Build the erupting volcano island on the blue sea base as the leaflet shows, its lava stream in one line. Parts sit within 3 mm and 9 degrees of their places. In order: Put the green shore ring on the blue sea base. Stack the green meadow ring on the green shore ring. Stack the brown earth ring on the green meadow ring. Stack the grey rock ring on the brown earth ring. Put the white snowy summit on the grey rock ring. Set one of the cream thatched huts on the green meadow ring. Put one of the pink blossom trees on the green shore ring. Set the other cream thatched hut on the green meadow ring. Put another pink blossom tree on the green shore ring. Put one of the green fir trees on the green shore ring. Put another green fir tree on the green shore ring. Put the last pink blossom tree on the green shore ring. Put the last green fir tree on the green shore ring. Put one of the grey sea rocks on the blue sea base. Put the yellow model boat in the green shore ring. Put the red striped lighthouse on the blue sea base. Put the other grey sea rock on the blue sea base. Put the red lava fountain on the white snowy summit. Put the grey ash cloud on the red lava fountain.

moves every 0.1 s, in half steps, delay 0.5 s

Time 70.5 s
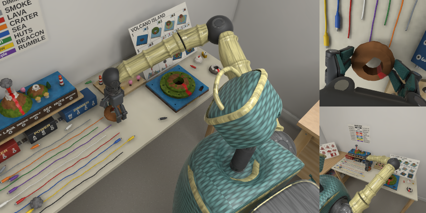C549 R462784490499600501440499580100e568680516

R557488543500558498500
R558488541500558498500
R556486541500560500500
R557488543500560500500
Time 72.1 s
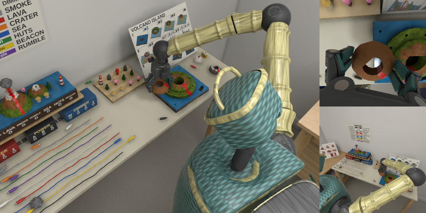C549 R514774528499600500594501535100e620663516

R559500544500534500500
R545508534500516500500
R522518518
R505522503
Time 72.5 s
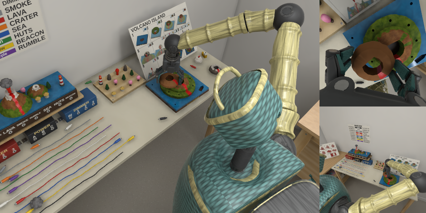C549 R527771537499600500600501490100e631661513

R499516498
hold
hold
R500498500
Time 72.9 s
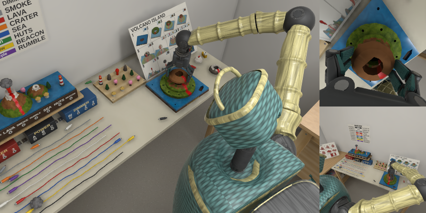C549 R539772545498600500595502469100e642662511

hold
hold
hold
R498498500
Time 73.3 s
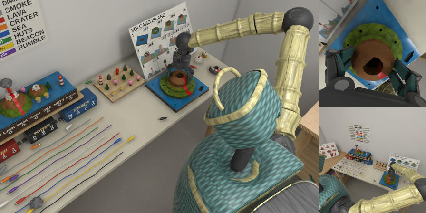C549 R539775545499600500595501469100e641663512

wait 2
R499498498
hold
R499500498
R499504498
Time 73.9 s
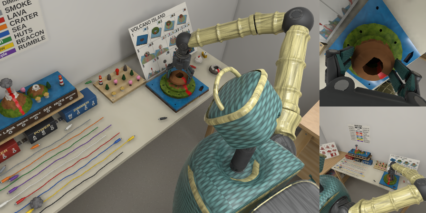C549 R539775545499600500595501469100e641663512

R499508498499500498500
R500508498
R500506500500500500500
R500506500
R499508498
R499508498
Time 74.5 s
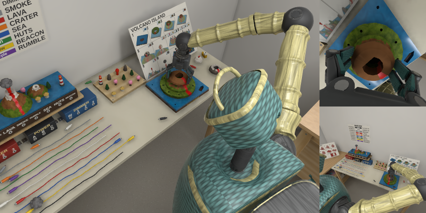C549 R539776545499600500595501469100e641663512

R498506500
R500504500
hold
hold
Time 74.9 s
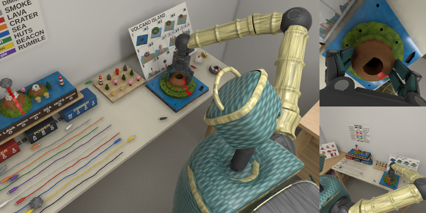C549 R539778545500600500595500469100e640664512

hold
R499500498
R499500498500500500512
hold
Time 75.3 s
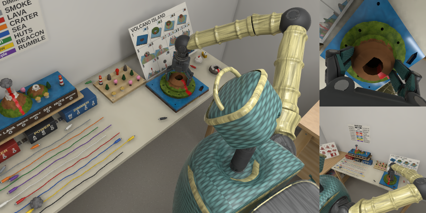C549 R539779545499600500595500469100e640665513

hold
hold
R500496500
R503478503
R509460506
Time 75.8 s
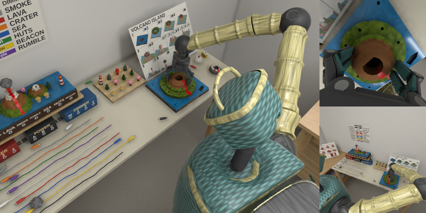C549 R539779545499600500595501469112e640665513

R528450519500492500500
R547454534500482500500
R556472541500474500500
R558490541500466500500
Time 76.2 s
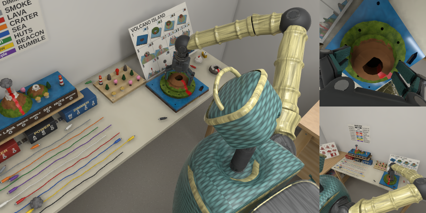C549 R539779545500600500595500469112e640665513

R556502541500462498500
R556506541500462498500
R556510541500464498500
R554514540500464500480
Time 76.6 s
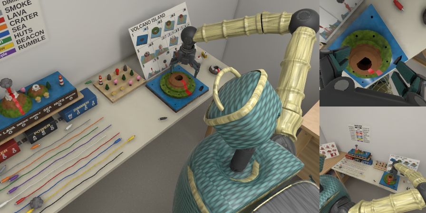C549 R547769550499600500598501478112e648664510

R554516538502462500500
R556514541502462500500
R554512538500464498500
R552512538500464498500
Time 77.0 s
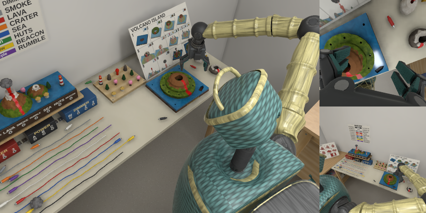C549 R560770559499600500600501507112e659669508

R552514540502464500500
R554514538502464500500
R556516539500462500500
R554518540500464498500
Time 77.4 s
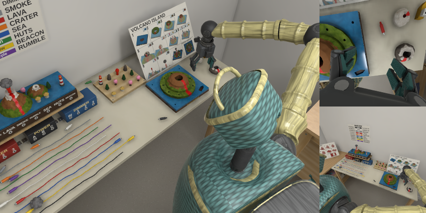C549 R572773568499600500594501535092e668676507

R552524540500472498500
R547528534500482500500
R528530519502492500500
R509528504
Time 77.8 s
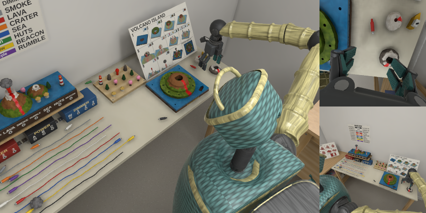C549 R585776576499600500580501560092e674682505

R499516498
hold
hold
hold
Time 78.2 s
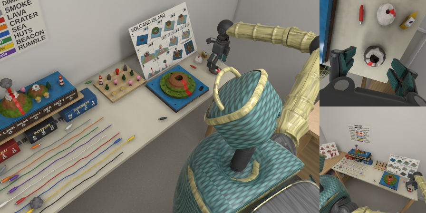C549 R596783585499600500567501574092e679688505

R500510500
R500520498
R500522498
R500520498
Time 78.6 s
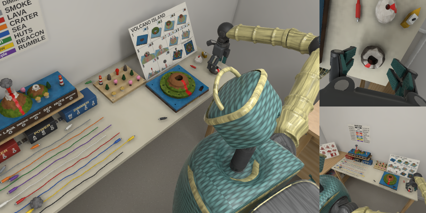C549 R596785585499600501568500574092e678689505

R499516498
R498512500
R498506500
hold
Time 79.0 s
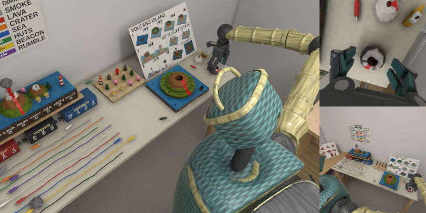C549 R596788585499600501568500574092e678689506

hold
R500500500500500500475
hold
hold
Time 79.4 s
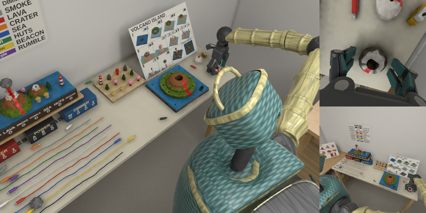C549 R596792585499600501568500574092e677691506

hold
R499494498
R497476497
R489456493500500500494
R472436479500498500500
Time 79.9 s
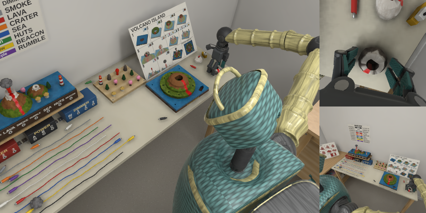C549 R596792585499600501568500574074e677691507

R453428464499496498500
R435434453499492498500
R421448443500488500500e476470504
R416462440500486500500e468478511
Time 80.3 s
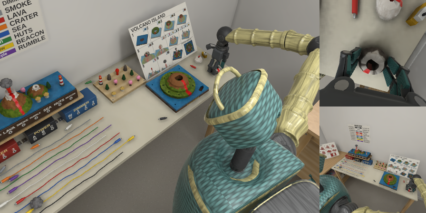C549 R596790585499600501568500574072e678690506

R416470438498488500500e462474511
R413476437498488501500e456470512
R411476437500486502500
R413476437500486500500
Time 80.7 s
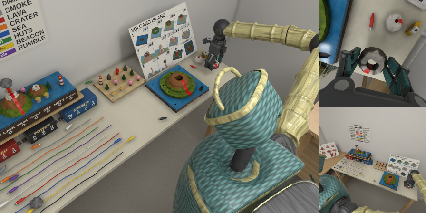C549 R587776578500600501565500576072e676684505

R415476438500488500500
R416480438500490502500
R420484441500490502500
R439494456
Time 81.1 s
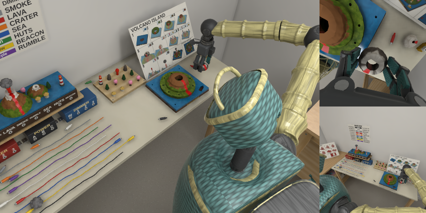C549 R568769565500600501558500582072e668678507

R460504471
R481518485498498501500
R495526495
R500518500
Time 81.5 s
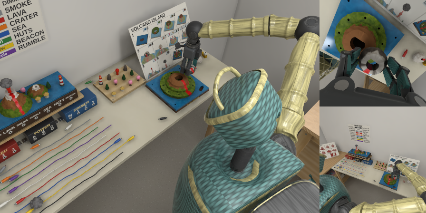C549 R547764550500600501549499587072e652669511

hold
hold
hold
R500500500
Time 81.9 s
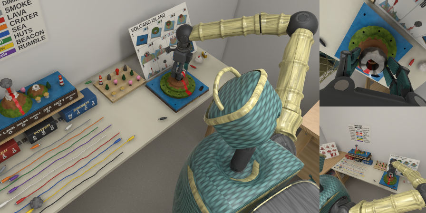C549 R539765545500600501547500588072e647668512

hold
R500500500
hold
hold
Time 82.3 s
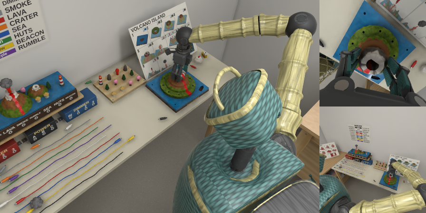C549 R539768545499600500547500589072e647669513

R500506500
R500510500498502500500
R500512500
R500510500
R500510498
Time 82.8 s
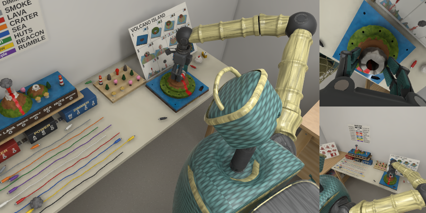C549 R539768545499600500547500589072e647669513

R499508498
R500508500
R500506500
hold
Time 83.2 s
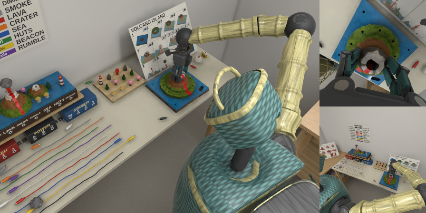C549 R539770545500600499547501588072e647670513

R499500498
hold
hold
hold
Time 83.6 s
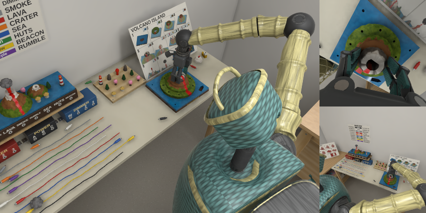C549 R539772545499600499547501588072e647671514

R498500500500500500512
hold
hold
R500500500
R500496500
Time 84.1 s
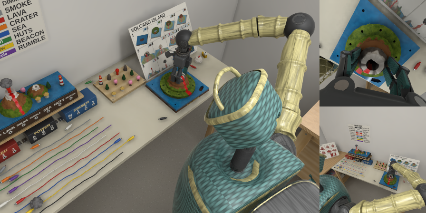C549 R539772545499600499547501588072e646671514

R500478500
R500458500
R506450510
R514454526500496500500
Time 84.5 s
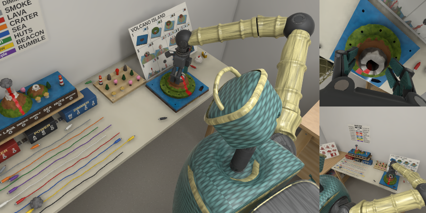C549 R539772545499600499547501588084e646671514

R524474545500484500500
R532492562500474500500
R534506564500468500500
R531512557502464499500
